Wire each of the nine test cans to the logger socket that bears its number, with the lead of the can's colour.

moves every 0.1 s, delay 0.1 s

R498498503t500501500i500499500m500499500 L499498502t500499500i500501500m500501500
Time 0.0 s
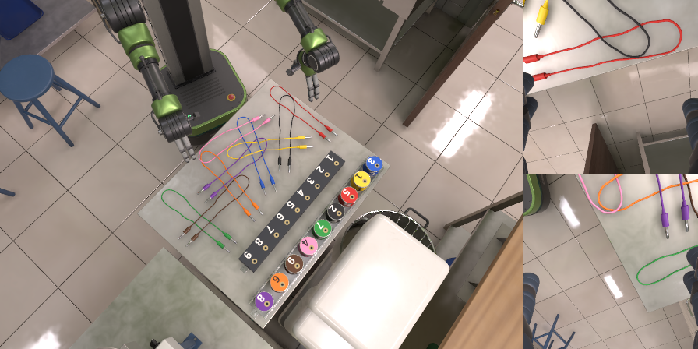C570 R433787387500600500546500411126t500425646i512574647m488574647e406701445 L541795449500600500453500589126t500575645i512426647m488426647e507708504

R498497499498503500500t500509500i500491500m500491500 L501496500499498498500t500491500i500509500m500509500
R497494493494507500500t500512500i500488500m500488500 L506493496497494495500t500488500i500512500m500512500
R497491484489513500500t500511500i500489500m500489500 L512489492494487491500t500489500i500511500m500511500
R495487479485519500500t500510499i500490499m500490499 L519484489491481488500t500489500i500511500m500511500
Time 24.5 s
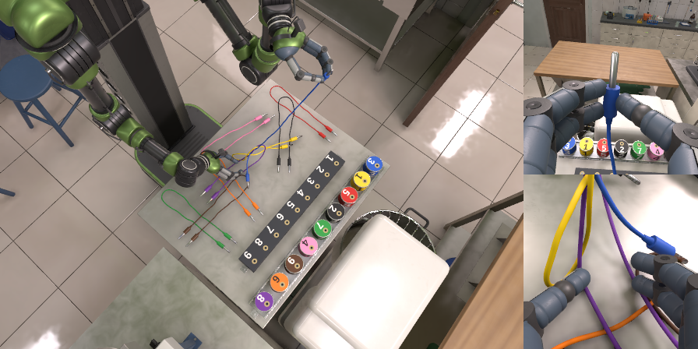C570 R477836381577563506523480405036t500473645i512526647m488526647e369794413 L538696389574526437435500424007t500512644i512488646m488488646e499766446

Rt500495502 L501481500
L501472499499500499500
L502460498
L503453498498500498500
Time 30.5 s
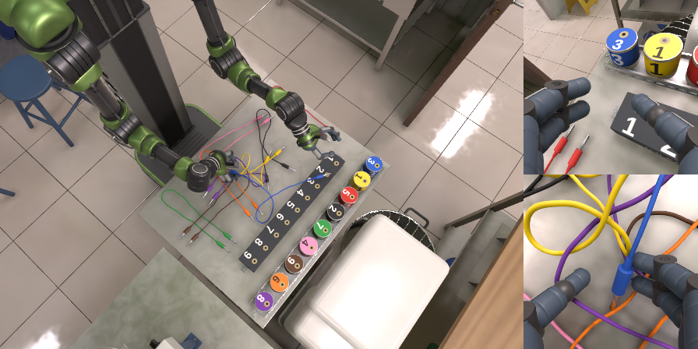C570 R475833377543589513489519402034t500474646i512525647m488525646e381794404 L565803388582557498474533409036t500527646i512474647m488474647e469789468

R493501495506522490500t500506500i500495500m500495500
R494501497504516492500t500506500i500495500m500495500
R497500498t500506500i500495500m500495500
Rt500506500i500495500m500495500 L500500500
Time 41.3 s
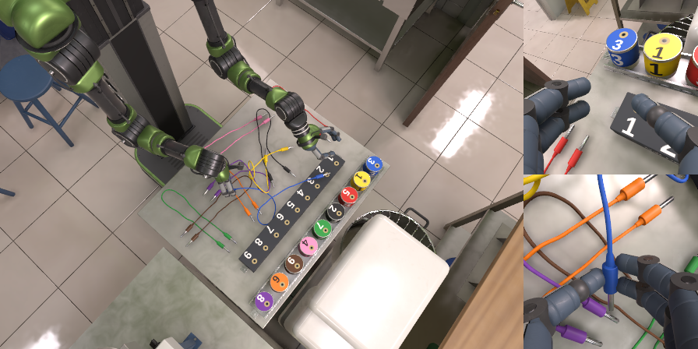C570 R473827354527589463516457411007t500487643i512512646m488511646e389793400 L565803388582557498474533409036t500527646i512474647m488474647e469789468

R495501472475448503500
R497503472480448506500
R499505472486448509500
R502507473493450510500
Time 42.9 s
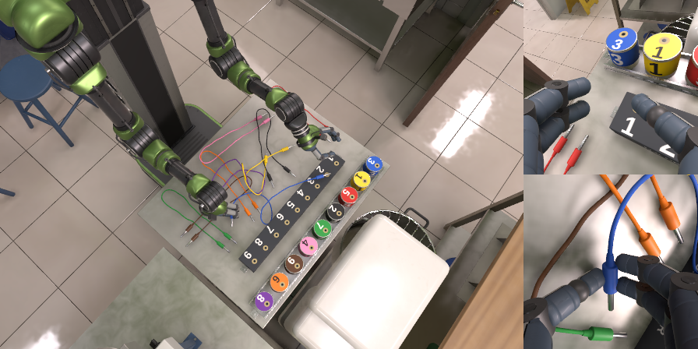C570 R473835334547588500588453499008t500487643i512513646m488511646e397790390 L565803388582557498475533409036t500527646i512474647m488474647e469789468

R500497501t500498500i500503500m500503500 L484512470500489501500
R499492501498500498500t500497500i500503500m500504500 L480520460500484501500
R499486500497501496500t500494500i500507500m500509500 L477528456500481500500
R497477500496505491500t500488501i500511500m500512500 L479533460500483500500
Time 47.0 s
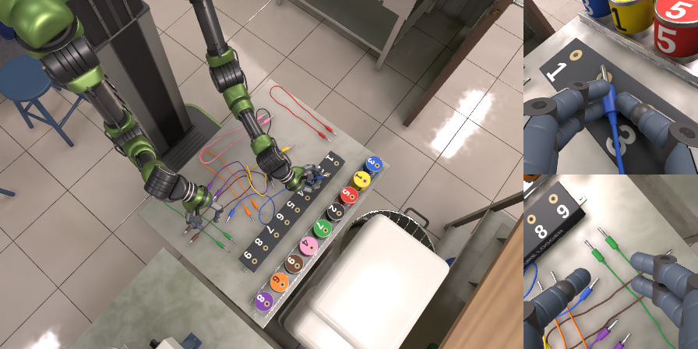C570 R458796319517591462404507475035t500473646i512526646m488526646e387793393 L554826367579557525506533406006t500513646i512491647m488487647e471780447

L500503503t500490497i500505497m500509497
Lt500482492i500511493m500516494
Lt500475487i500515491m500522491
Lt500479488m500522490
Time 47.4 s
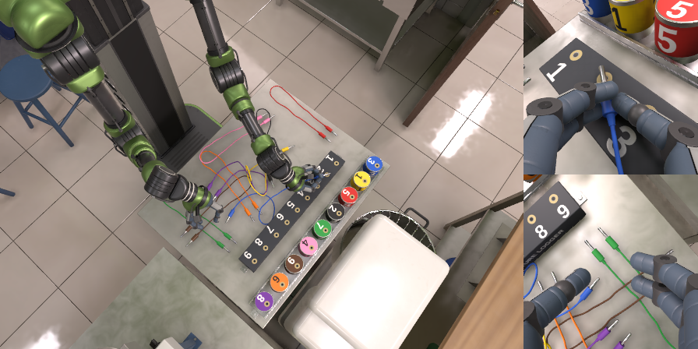C570 R458796319517591462404507475035t500473646i512526646m488526646e387793393 L554827367579557525506533406000t500510644i512498644m488487646e471780446

Lt500481489m500523489
Lt500482490i500508496m500524489
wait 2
L500500503499499503500
L500496504497498505500
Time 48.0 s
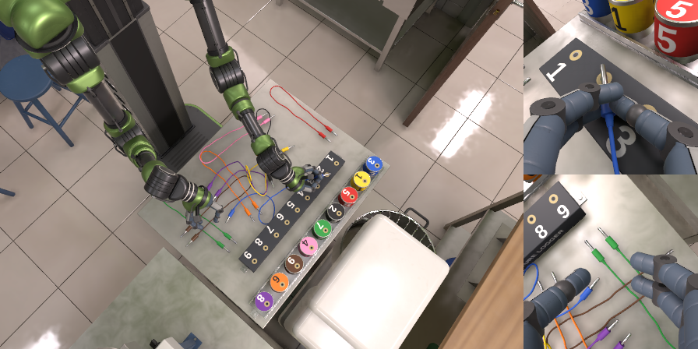C570 R458796319517591462404507475035t500473646i512526646m488526646e387793393 L554827367578557525506533406000t500507643i512502642m488487647e471780446

L500491504494496509500
L501486503490495513500
L502483501486493519500t500488494i500504498m500521491
L502483501483491524500t500494498i500499501m500516494
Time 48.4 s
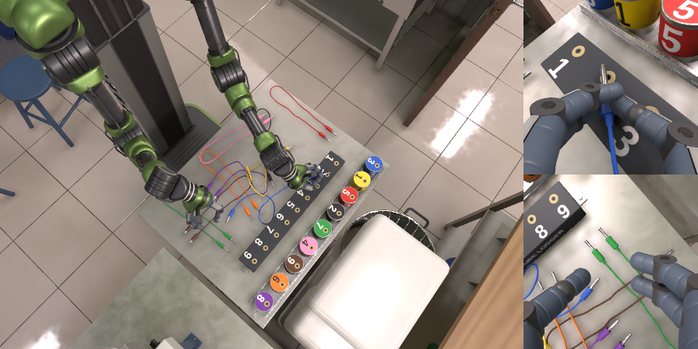C570 R458796319517591462404507475035t500473646i512526646m488526646e387793393 L554825367574563525506530405000t500507643i512502642m488487647e472781447

L503484501481489528500t500495499i500498501m500515494
L504485500479488531500
L505486500478487532500m500514494
L506485499477487533500
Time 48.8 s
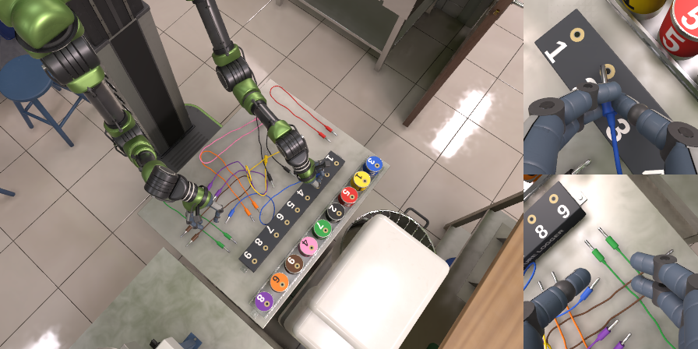C570 R458796319517591462404507475035t500473646i512526646m488526646e387793393 L554820367546588515512511401000t500509645i512500643m488488647e478778447

L506486500477487533500t500492497
L506487499477487533500i500501500
L506489499477487533500t500491496i500502499m500515494
L507490497477487533500t500492497i500501500m500514495
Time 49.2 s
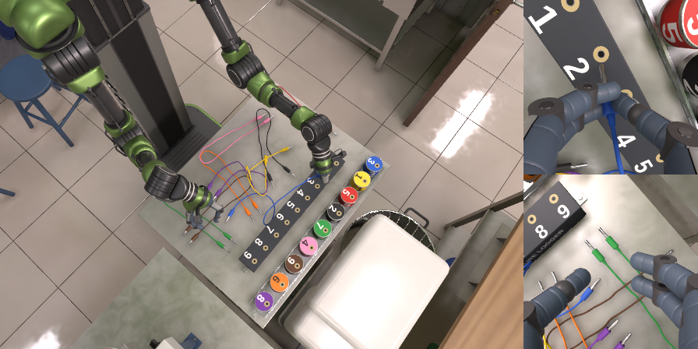C570 R458796319517591462404507475035t500473646i512526646m488526646e387793393 L555817366513599497525494403000t500509645i512500643m488487647e488775449

L507492497478487531500
L507494497480488529500m500514494
L505499497483490525500
L504502498486492520500
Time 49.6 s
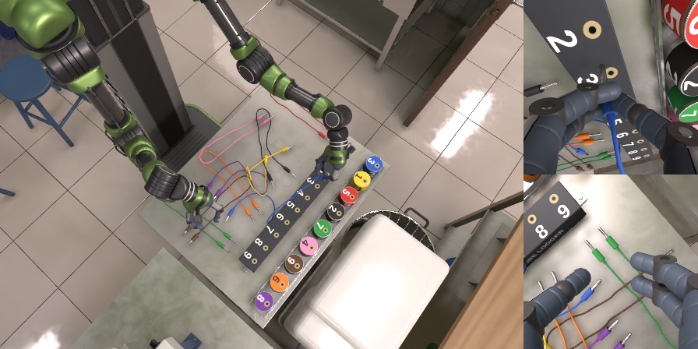C570 R458796319517591462404507475035t500473646i512526646m488526646e387793393 L557814364477593471544483412000t500509645i512500643m488487647e496771452

L503504498490494514500
L501505499493496509500
L501503500
L500501501498499502500
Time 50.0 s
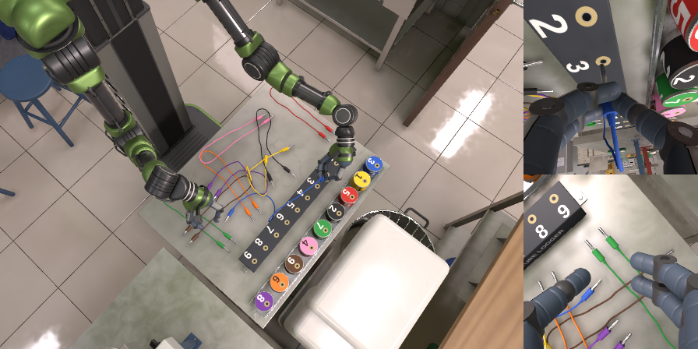C570 R458796319517591462404507475035t500473646i512526646m488526646e387793393 L558815363460579454556482419000t500509645i512500644m488488647e500769453

hold
hold
hold
L499497501
L498496500
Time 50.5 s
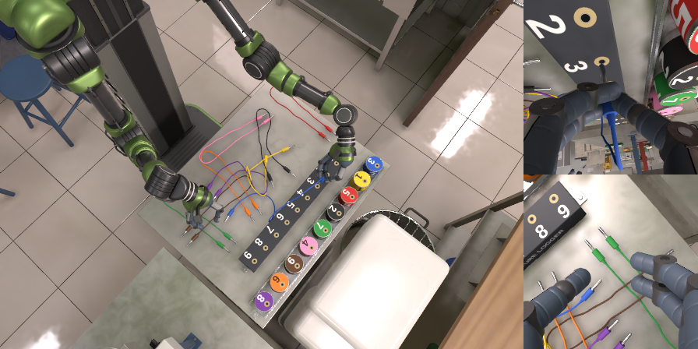C570 R458796319517591462404507475035t500473646i512526646m488526646e387793393 L559815363459578452557481420000t500509645i512500644m488488647e501769454

L498496500
hold
L499498501
hold
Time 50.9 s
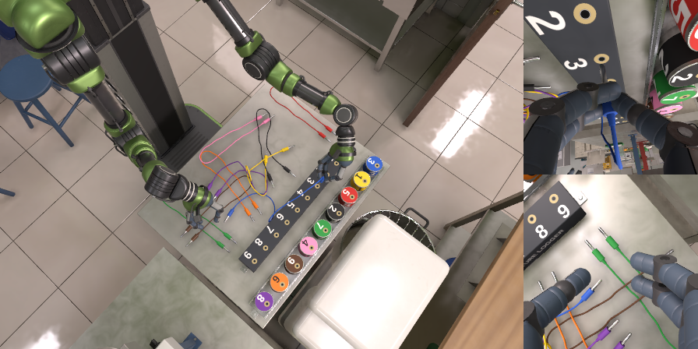C570 R458796319517591462404507475035t500473646i512526646m488526646e387793393 L558814363459578452557481420000t500509645i512500644m488488647e501769454

hold
L498503500499504497500
L496507499499506494500
L495508497499506495500
L494507496
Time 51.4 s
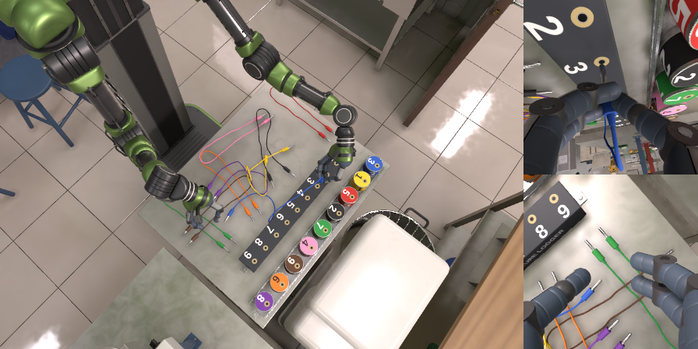C570 R458796319517591462404507475035t500473646i512526646m488526646e387793393 L558816362460579454553479418000t500509645i512500644m488488647e501769453

L495505497
L496504499
L498505500
L499506501
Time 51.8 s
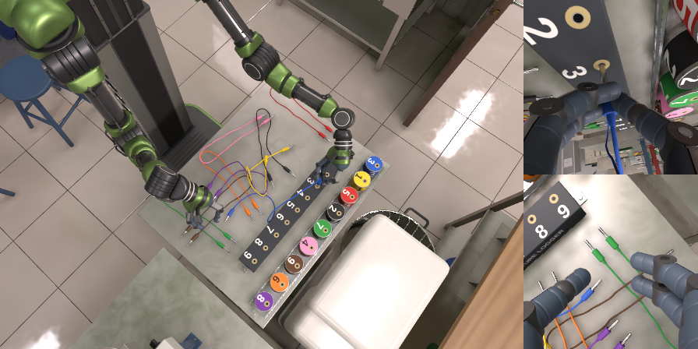C570 R458796319517591462404507475035t500473646i512526646m488526646e387793393 L557818361460579454551478417000t500509645i512500644m488488647e500769453

L499506501
L499505501
L499504501
L499504501
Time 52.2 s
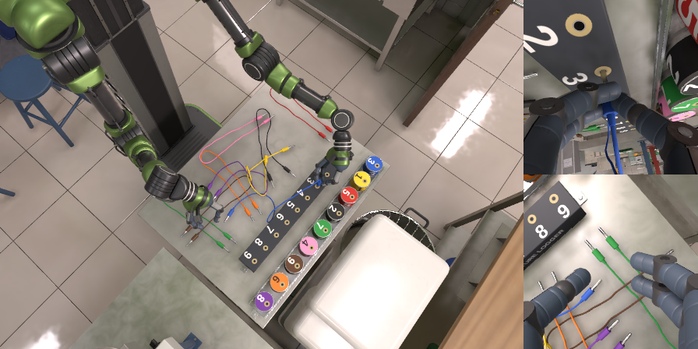C570 R458796319517591462404507475035t500473646i512526646m488526646e387793393 L557820361460579454551478417000t500509645i512500644m488488647e500769453

L499505501
L499507501t500490496i500502499m500517493
L499508501t500488494i500504497m500518491
L499509501t500485493i500506497m500520491
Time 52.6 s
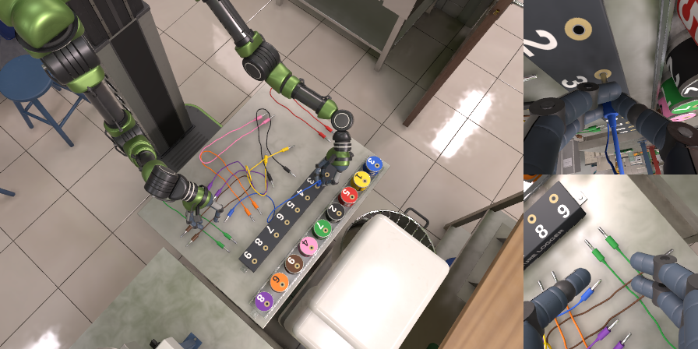C570 R458796319517591462404507475035t500473646i512526646m488526646e387793393 L557821361460579454551477417000t500509645i512500643m488488647e501769452

L499506501t500483491i500507496m500522489
L499504501500500499500t500482490i500508495m500524488
Lt500481490
hold
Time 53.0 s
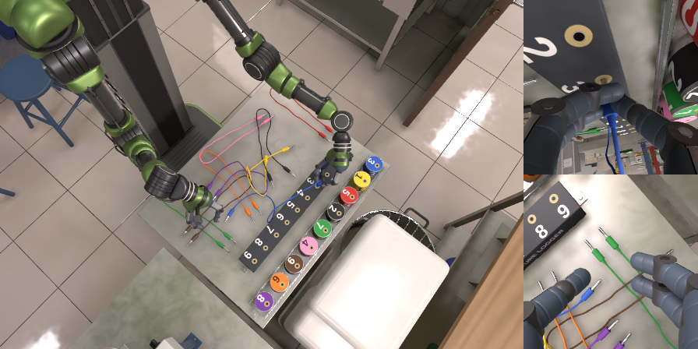C570 R458796319517591462404507475035t500473646i512526646m488526646e387793393 L557822361460579454551477417000t500508644i512502642m488488647e501768452

Li500507496m500525487
hold
L498502501t500490496i500504498m500513495
L498501501t500499500i500501500m500500501
L498498501502500499500t500501500i500498500m500499500
L497494500504499498500t500503500i500497500m500497500
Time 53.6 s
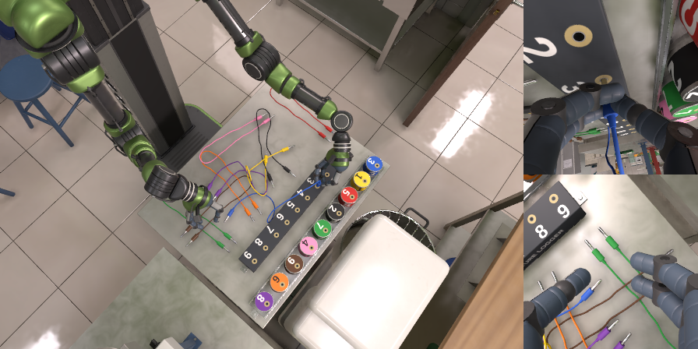C570 R458796319517591462404507475035t500473646i512526646m488526646e387793393 L557822361460579454551477417000t500509644i512502642m488488647e501768452

L495490499506497498500t500503499i500496499m500497499
L495486498507496497500i500497500
L495487498506497497500
Lm500501500
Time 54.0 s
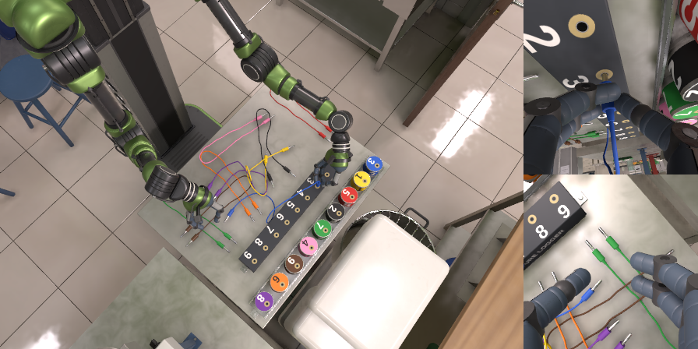C570 R458796319517591462404507475035t500473646i512526646m488526646e387793393 L556820361463583458553481417003t500512644i512499641m488484647e499770452

Lt500502501i500493502m500501500
Li500490503
Lt500503501i500489504
Lt500502501
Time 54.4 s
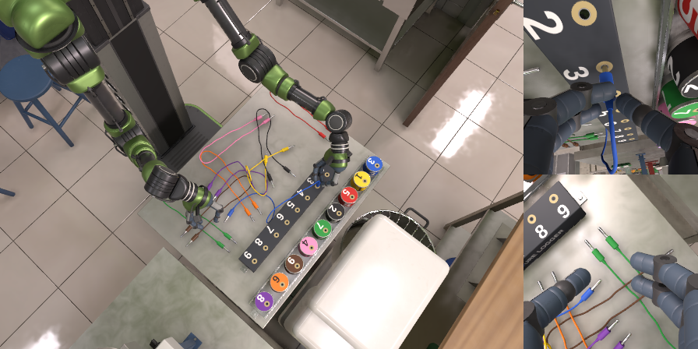C570 R458796319517591462404507475035t500473646i512526646m488526646e387793393 L555818360465585460553483417007t500514644i512494643m488485647e497771452

Lt500498501i500499502m500504500
Lt500497501i500502501m500505500
Lt500496500i500503501m500505500
Lt500495500i500504500m500505500
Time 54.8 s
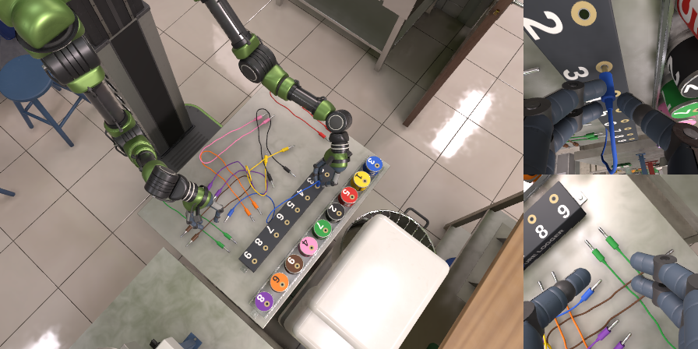C570 R458796319517591462404507475035t500473646i512526646m488526646e387793393 L555818360465585460553483417009t500514646i512488646m488487647e497771452

Lt500495500i500505500m500505500
Lt500495500i500505500m500505500
Lt500499500i500501500m500501500
Lt500485493i500511495m500512495
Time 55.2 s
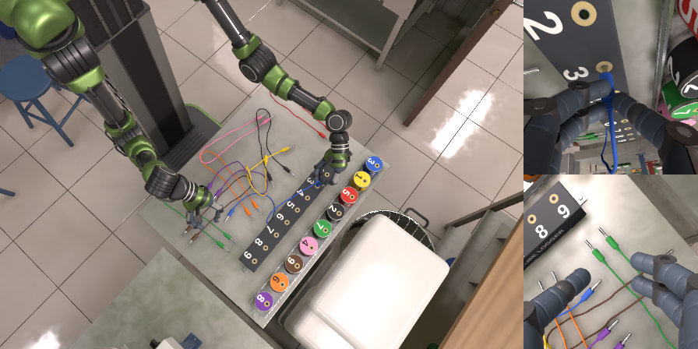C570 R458796319517591462404507475035t500473646i512526646m488526646e387793393 L555818361465585460553483417001t500509646i512492647m488492647e498771452

Lt500487494i500510496m500511496
Lt500489495i500508497m500509496
Lt500491496m500510496
Lt500490495i500504498m500511495
L499500501t500489495i500505498m500512495
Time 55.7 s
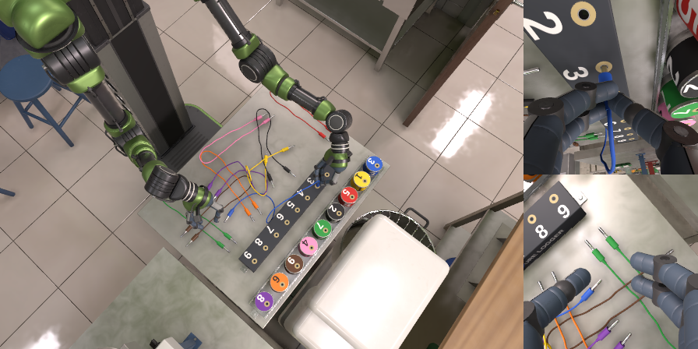C570 R458796319517591462404507475035t500473646i512526646m488526646e387793393 L555818360465585460553483417000t500506645i512498645m488492647e498771452

L499503501t500488494i500505497
L499506501t500487494i500506497m500513494
L499511501t500487493i500506497m500514494
L498516501t500486493i500506497
L497520502i500507497m500515494
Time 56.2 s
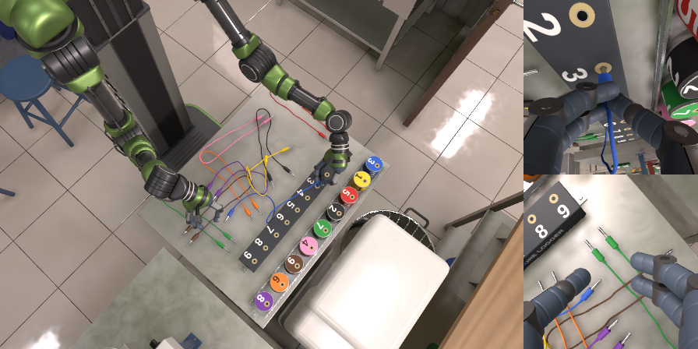C570 R458796319517591462404507475035t500473646i512526646m488526646e387793393 L556819360465585459553482417000t500506644i512498644m488492647e498770452

L497523502m500514494
L497521502t500491496i500503499m500510496
L496516502t500495498i500499500m500507497
L497510502t500497499m500505498
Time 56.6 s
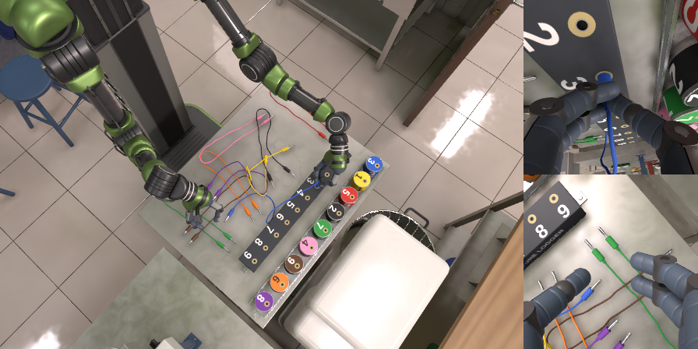C570 R458795319517591462404507475035t500473646i512526646m488526646e387793393 L556822360465584459553482418000t500506644i512498645m488493647e498770451

L498502502
L499497501
L499493501
L498493502
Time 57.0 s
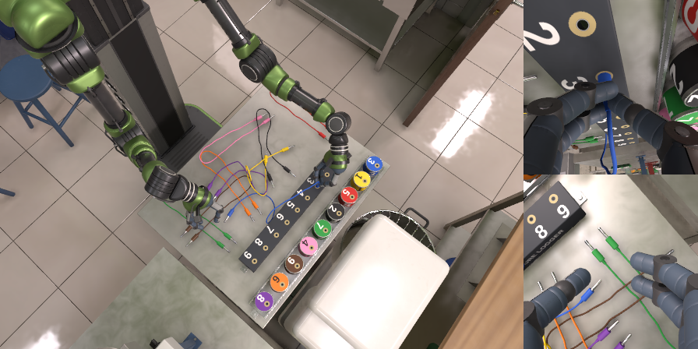C570 R458796319517591462404507475035t500473646i512526646m488526646e387793393 L556822360465585460553483417000t500506644i512497645m488492647e498770451

L498493502t500495498m500507497
Lt500494498i500502500m500508497
Lt500492497m500509496
Li500503499m500509496
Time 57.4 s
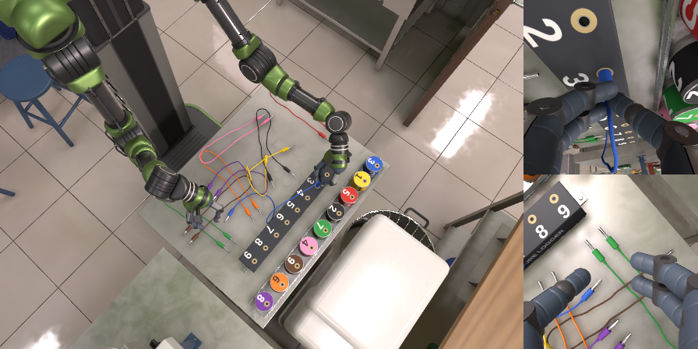C570 R458796319517591462404507475035t500473646i512526646m488526646e387793393 L556820361465585460553483417000t500507645i512498645m488492647e497771452

Lt500491496i500503498m500510496
L499498501t500494497i500501499m500507497
L499499501t500504499i500491501m500497498
Lt500516500i500480502m500486499
L499499501t500520501i500477502m500483500
L499497501t500518501i500479501m500484500
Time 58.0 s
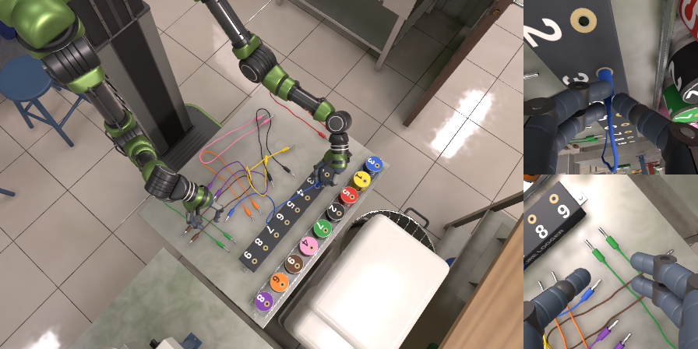C570 R458796319517591462404507475035t500473646i512526646m488526646e387793393 L556820361465585460553482417010t500514645i512488646m488486646e498771452

L500493502t500509500i500490500m500491500
L503482505t500503500
L505469509500500499500
L499460514501505493500
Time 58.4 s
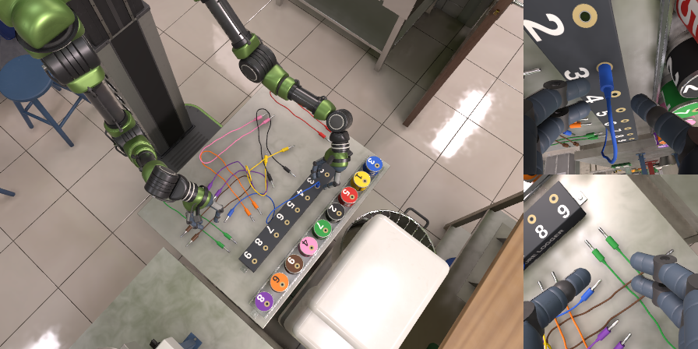C570 R458796319517591462404507475035t500473646i512526646m488526646e387793393 L556817361465585460553483417036t500527645i512474646m488474646e498771452

L487458519502513484500
L473466522503521474500
L463478524504526467500
L457489524504529464500
